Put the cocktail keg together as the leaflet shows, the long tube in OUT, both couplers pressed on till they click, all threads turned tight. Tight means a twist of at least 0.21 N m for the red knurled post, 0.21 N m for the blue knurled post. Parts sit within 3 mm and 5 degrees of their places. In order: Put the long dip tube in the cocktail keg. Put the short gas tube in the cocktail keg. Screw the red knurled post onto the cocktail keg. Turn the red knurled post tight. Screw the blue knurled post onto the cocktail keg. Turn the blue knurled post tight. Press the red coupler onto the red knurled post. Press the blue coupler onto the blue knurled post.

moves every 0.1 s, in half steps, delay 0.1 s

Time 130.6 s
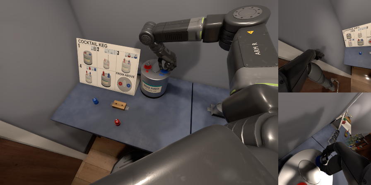C554 R538611374500600501599500488026t513525625i524566626m506565625r490543556l478542551e575541338 L384511281500600500539500408096t515512623i521394624m504394625r487393622l472396602e391497188 E477554

R500498500500442502500t500498500i500503500m500503500e527482487
R500498500500414502500t500495500i500506500m500506500r500499502l500499501
R502496498500394500500t501496500r500498506l501498505
R502496498502386500500t501498500m500504500r500498504l500498504e574490459
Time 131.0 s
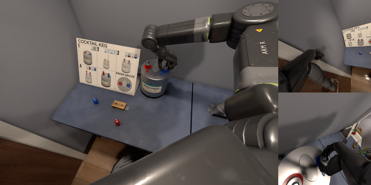C554 R538611374499600500596500527033t513522625i524570625m506569625r490543556l478542551e581538335 L385511281500600499539500408096t515512623i521394624m504394625r487393622l472396602e391497188 E477554

R500498500502384500500t501500500r500497504l501498506
R500498500500384500500r500498504
R500500498500386500500l501499504
R500498500500388502500
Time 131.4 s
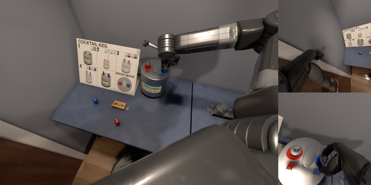C554 R538611374500600500545500589038t514520624i523573625m506573625r490540562l479539557e598538326 L384511281500600499539500408096t515512623i521394624m504394625r487393622l472396602e390497188 E477554

R502498500500392502500r500500502l500500501
R502498502502406502500
R500498504502418502500r500501501
R500498502500424502500r500501501
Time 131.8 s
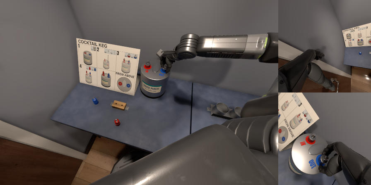C554 R538611374500600500471500596038t514520625i523573625m506573625r490539565l479539559e612543313 L384511281500600500539500408096t515512623i521394624m504394625r487393622l472396602e390497188 E477554

R500498502500428502500
R500498504500430502500
R500498504500432500500
R500498502500430500500e489512519
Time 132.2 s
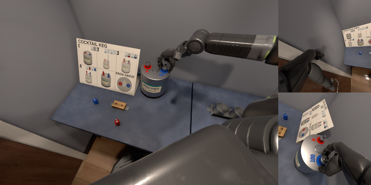C554 R538611374500600500426500568038t514520625i523573625m506573625r490540566l479539559e614544310 L384511281500600500539500408096t515512623i521394624m504394625r487393622l472396602e390497188 E477554

R500500500500424500500
R498500500500420502500
R498498502500414502500
R498498500500400500500
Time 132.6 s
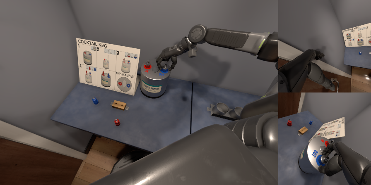C554 R538611374500600500402500521038t514520625i523573625m506573625r490540566l479539559e611546315 L384511281500600500539500408096t515512623i521394624m504394625r487393622l472396602e390497188 E477554

R498498500500388500500e427504571
R496498500500384500500
R498498500500382500500e405498570
R498500500500380498500
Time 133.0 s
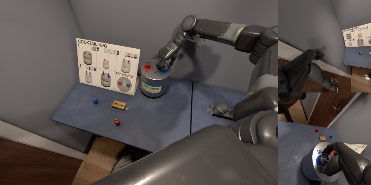C554 R538610374499600500414499448038t514520625i523573625m506573625r490540566l479539559e596547327 L384511281500600500539500408096t515512623i521394624m504394625r487393622l472396602e390497188 E477554

R500498500502390498500
R500498498502406498500e431496533
R502498500500432498500
R502498500500464496500
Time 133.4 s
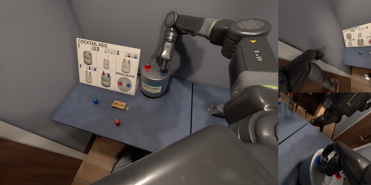C554 R538611374499600500475499403038t514520625i523573625m506573625r490540566l479539559e580547336 L385511281500600499539500408096t515512623i521394624m504394625r487393622l472396602e391497188 E477554

hold
hold
Rt501502500i500498500m500499500
Rt501506500i500495500m500495500
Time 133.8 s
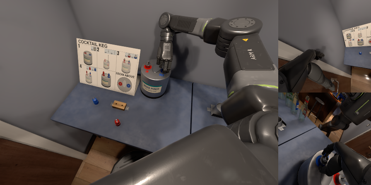C554 R538611374500600499491499400038t514520625i523573625m506573625r490540566l479539559e576547338 L384511281500600499539500408096t515512623i521394624m504394625r487393622l472396602e390497188 E477554

Ri500495500
Rt500505500i500495500m500495500
Rt499500500i500495500m500495500
Rt500499500i500495500m500495500
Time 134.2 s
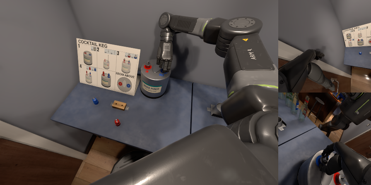C554 R538611374501600500491500400028t515525625i523568625m506568625r490540566l479539559e576547338 L384511281500600499539500408096t515512623i521394624m504394625r487393622l472396602e390497188 E477554

Rt500501500i500499500m501500500
Rt501508498i500497499m500499499r500500499
Rt501515496i499495498m500496498r500500497l501501498
Rt501518495i499492497m499493497
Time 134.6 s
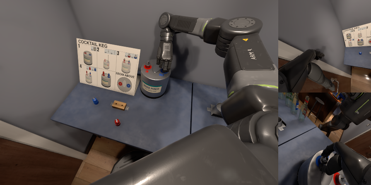C554 R538611374501600500490500400027t515525625i524566626m507566625r490540566l479539559e576547338 L384511281500600499539500408096t515512623i521394624m504394625r487393622l472396602e390497188 E477554

Rt501516496r500500497l501500497
R500498498500522500500r500500497l500500498
R500498498502550502500r500500497l500500498
R500498498502578502500r500500497l500500498e559498475
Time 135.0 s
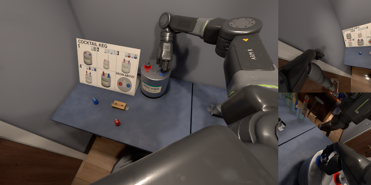C554 R538611374501600500485500401024t515527624i524565625m506566625r490540562l479539556e577547338 L384511281500600499539500408096t515512623i521394624m504394625r487393622l472396602e390497188 E477554

R500498498500598502500
R500498500500610502500r500501497l500501498
R500498500500614502500e593498440
R500498500500614500500l500501498
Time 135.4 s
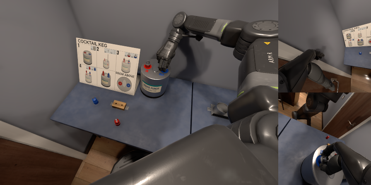C554 R538610374500600500428500431024t515527624i524565625m506566625r490540559l479540554e591547331 L385510281500600499539500408096t515512623i521394624m504394625r487393622l472396602e390497188 E477554

R500500500500612502500r499501498l500501498
R500500502502604502500e567492433 Le500502500
R502500502502594500500
R502500502500586500500t502515496r500502499l500501499
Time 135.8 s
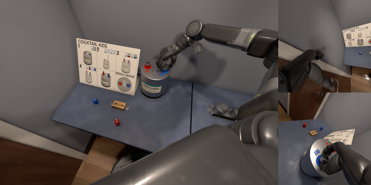C554 R538611375500600500400500503024t515527624i524566625m506566625r490542556l478541551e608546318 L384511281500600500539500408096t515512623i521394624m504394625r487393622l472396602e390497188 E477554

R500500502500578502500
R500500502500572502500
R500500502500570500500
R500500502500570500500
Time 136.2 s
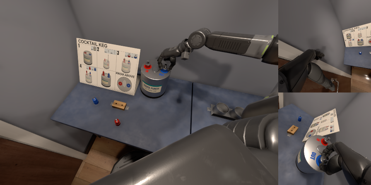C554 R538611375500600500418500557024t515527624i524566625m506566625r490543556l478542551e614546311 L384511281500600500539500408096t515512623i521394624m504394625r487393622l472396602e390497188 E477554

R502500502502572500500e500510500 Le500500500
R502500502502574500500
R502500502500574500500e485514521 Le500500500
R502500504500572500500
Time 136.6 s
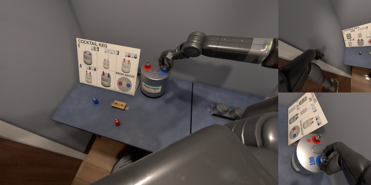C554 R538611375500600501456499590024t516527624i524566625m506566625r490543556l478542551e614547311 L384511281500600500539500408096t515512623i521394624m504394625r487393622l472396602e390497188 E477554

R502500504502550500500
R502498502502522500500
hold
hold
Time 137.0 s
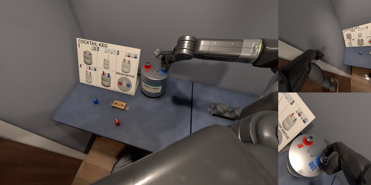C554 R538611375500600502490498599024t516527624i524566625m506565625r490543556l478542551e611548315 L385511281500600500539500408096t515512623i521394624m504394625r487393622l472396602e391497188 E477554

R502500502500514500500t500518494i498489497m500492497
R502500502500530500500t501528490i497484495m500488495r500500501l501499501
R502500502498544500500t502529489m500487495
R502500502498554500500t502529489i497484495
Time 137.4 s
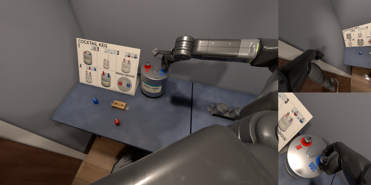C554 R538611375500600502500498600023t516527624i524566625m506565624r490543556l478542551e609548317 L385511281500600500539500408096t515512623i521394624m504394625r487393622l472396602e390497188 E477554

R502500502500558500500r500500499
R502500502500560500500t502530489l500501499e458498540
R502500502500560500500
R504500502500560500500
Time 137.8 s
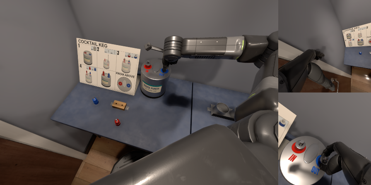C554 R538611375500600502539499592023t514527624i523565625m506565625r490543556l478542551e602549324 L385511281500600500539500408096t515512623i521394624m504394625r487393622l472396602e391497188 E477554

R504500500500560500500
R504500500498562500500t507530488m499486494e455498532
R506500498498562500500
R506500496498558500500t511530489i498487496
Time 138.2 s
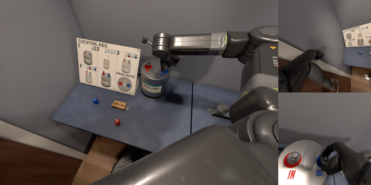C554 R538611375500600502574499567022t510528624i523563625m507566625r490543556l478542551e592549330 L385511281500600500539500408096t515512623i521394624m504394625r487393622l472396602e391497188 E477554

R504500496498550500500e465498520
R504498496498540500500t514530489e469486515 Le500496498
R504498496498524500500 Le496504502
Rt516530489m499485494
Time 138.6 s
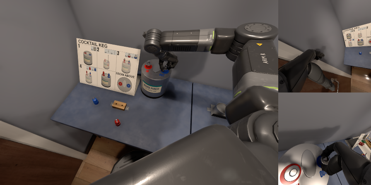C554 R538611375501600501593499538021t508528623i524563625m507566625r490543556l478542550e585549334 L384511281500600499539500408096t515512623i521394624m504394625r487393622l472396602e391497188 E477554

hold
Rt517530488i497487495
R502500498t513523492i498490496m499488495
Rt504508499i499497499m500496499
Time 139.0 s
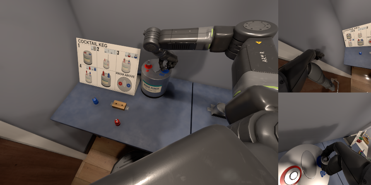C554 R538611375501600501594499534021t509528623i524563625m506566625r490543556l478542550e584548335 L385511281500600499539500408096t515512623i521394624m504394625r487393622l472396602e390497188 E477554

Rt499500500i500501500m500501500
Rt499499500i500501500m500501500
Rt500499500i500502500m500502500
Rt501498500i500502500m500502500
R502496498500500500500t502494500i499506500m500505500r500499501l500499501
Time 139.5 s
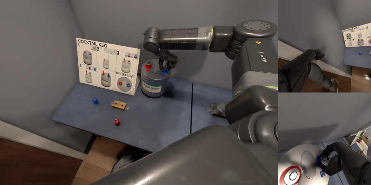C554 R538611375501600501594499534026t507526624i525565625m507568625r490543556l478542550e584548335 L385511281500600499539500408096t515512623i521394624m504394625r487393622l472396602e390497188 E477554

R502476498t505490500i500512500m500509500r500499502l501497503e500478500 Le500500498
R500454500t505493500i499510500m500506500r500498506l500499504e500458498
R498444500t504497500i500505500r500499504l501498504e498454498
R500448498r500497504l500499505e498454496
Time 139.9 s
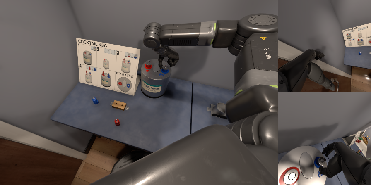C554 R538605375501600501594499534044t513517624i524577625m507576625r490541560l478540554e584544335 L385511281500600499539500408096t515512623i521394624m504394625r487393622l472396602e390497188 E477554

R500466498t502500501r500498503e500466496
R500484500r500499503l500500503e498480498
Rr500500502e496488500
Rr500500502l501500501
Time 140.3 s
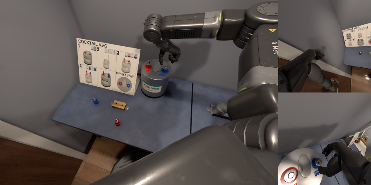C554 R538599374501600501594499534044t515517625i524577625m507576625r490539564l478539558e584537334 L385511281500600500539500408096t515512623i521394624m504394625r487393622l472396602e390497188 E477554

Rr500501502
hold
R500496498
R494488492500494500500e500488498
R483478485500484500500e498476496
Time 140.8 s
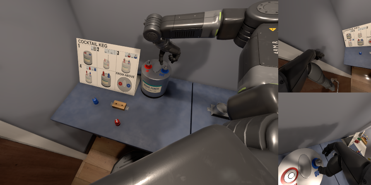C554 R538599374501600501594499534044t515517625i524577625m507576625r490540566l479539559e584536334 L384511281500600499539500408096t515512623i521394624m504394625r487393622l472396602e390497188 E477554

R462472468498468502500e498468494
R442472451498454502500
R427484437500444500500
R419500432500440500500
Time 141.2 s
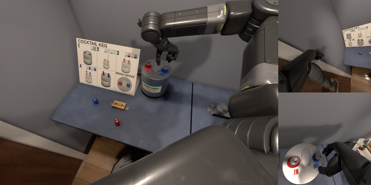C554 R531594368500600500585500553044t515517625i524577625m507576625r490540566l479539559e583531333 L385511281500600499539500408096t515512623i521394624m504394625r487393622l472396602e390497188 E477554

R415514430500440500500
R415526430498438500500e457494516
R417534434498438500500
R419538434498438500500
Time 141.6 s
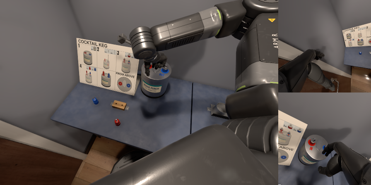C554 R514597353501600500554499584044t515517625i524576625m507576625r490540566l479539559e576530336 L384511281500600500539500408096t515512623i521394624m504394625r487393622l472396602e390497188 E477554

R421542434500440502500
R421546436500438502500
R425552437498438502500
R425556439498438500500
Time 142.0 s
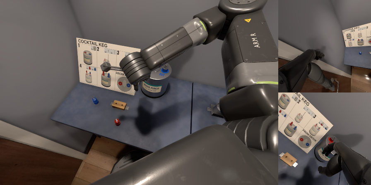C554 R498605339501600501513499599044t515517625i524576625m507576625r490540566l479539559e564533340 L385511281500600500539500408096t515512623i521394624m504394625r487393622l472396602e390497188 E477554

R429562441500438502500
R431566445500438502500
R435570447500438502500
R440574451500440502500e450542502
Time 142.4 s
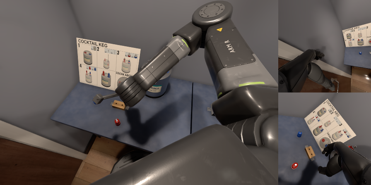C554 R483618325501600500468500595044t515517625i524576625m507576625r490540566l479539559e552541342 L385511281500600500539500408096t515512623i521394624m504394625r487393622l472396602e390497188 E477554

R448576460500446500500
R459574470500454500500
R477556481498470502500
R492536492498484502500
